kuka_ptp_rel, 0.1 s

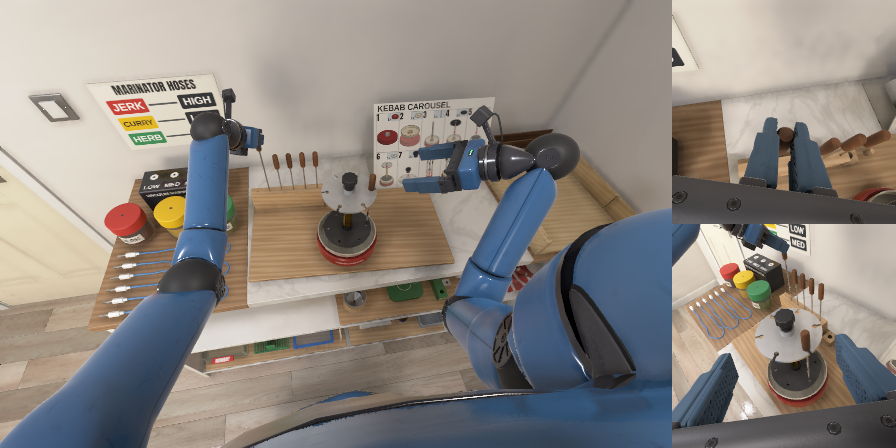R joints 44 21 128 73 -114 146, 476 -331 1278, 62 61 -49, 70 -71 0, 94. L joints -15 49 62 13 -64 164, 811 -29 1181, 65 -38 -66, -51 -86 0, 15. Torso joints 793. Base. Camera 100 -24 1709, 56 -19 -81, -32 -95 0

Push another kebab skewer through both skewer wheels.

R: PTP_REL {A1 0.05, A2 0.00, A3 0.03, A4 0.06, A5 -0.02, A6 0.03}
L: PTP_REL {A1 -0.25, A2 0.81, A3 2.40, A4 -0.10, A5 -3.17, A6 0.51}
L: GRIP(7.2)
